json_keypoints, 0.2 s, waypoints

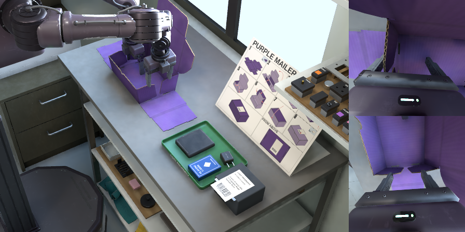R 523 -126 98, 3 13 -99, 100 -4 2, 77. L 541 95 16, 6 0 -100, -4 -100 0, 106. Base. Camera -205 -1352 1282, 39 60 -69, 84 -54 1
{"right": {"points": [519.4, -141.0, 216.5, 474.0, -123.6, 96.5, 571.2, -127.6, 98.5]}, "left": {"points": [534.3, 95.2, 136.2, 538.6, 32.5, 16.1, 543.5, 158.5, 16.6]}, "base": [0.0, 0.0, 0.000]}

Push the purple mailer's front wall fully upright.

{"right": {"points": [518.6, -140.1, 206.7, 480.4, -124.4, 87.3, 559.2, -128.0, 87.7]}, "left": {"points": [516.9, 114.0, 134.9, 533.8, 67.4, 16.4, 537.7, 158.9, 16.4]}, "base": [0.0, 0.0, -0.001]}
